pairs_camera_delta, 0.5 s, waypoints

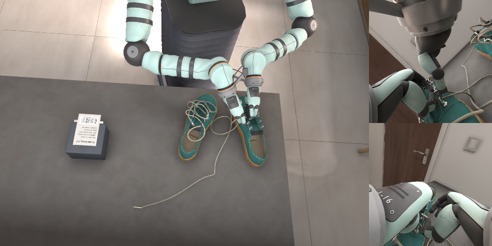R 210 -19 1042, 41 41 82, 13 86 -50, 7, tips 14 25 91, 15 53 92, 5 37 62. L 231 -18 1044, -4 81 58, -10 -58 81, 0, tips 15 -31 90, 16 -43 92, 5 -36 55. Base. Camera 1014, 6 -39 -92

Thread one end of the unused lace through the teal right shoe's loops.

R: position x=+23 y=-15 z=-27 rotation rx=+1.7 ry=+5.0 rz=-6.4 grip=+1 thumb thumb_x=+0 thumb_y=-1 thumb_z=+0 index index_x=+1 index_y=+0 index_z=-1 middle middle_x=+0 middle_y=+0 middle_z=+0 | L: position x=+32 y=-17 z=-17 rotation rx=-2.2 ry=+0.4 rz=+1.1 grip=+1 thumb thumb_x=+1 thumb_y=-7 thumb_z=-3 index index_x=+1 index_y=+6 index_z=-4 middle middle_x=+0 middle_y=-1 middle_z=-2 | base forward=+0 left=+0 turn_left=+0.0
